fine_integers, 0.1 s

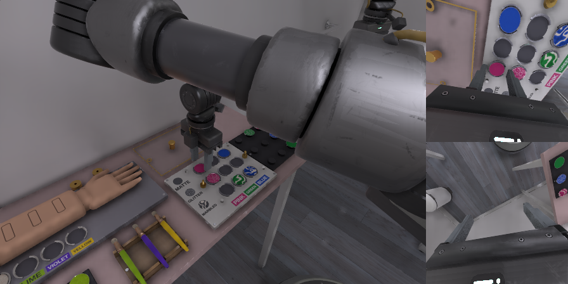R 506 -279 229, 0 0 -100, 0 100 0, 110. L 484 286 40, 0 0 -100, -96 -29 0, 43. Base. Camera 20 497 521, 69 -37 -63, -45 -89 2
50574,-27860,22921,-5,-31401,2,11000,48360,28645,4010,-25237,18665,-36,4329,0,0,0

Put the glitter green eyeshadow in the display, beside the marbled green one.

50569,-27907,22908,-3,-31406,-4,11000,49685,25003,6044,-25234,18665,-20,4329,19,0,2
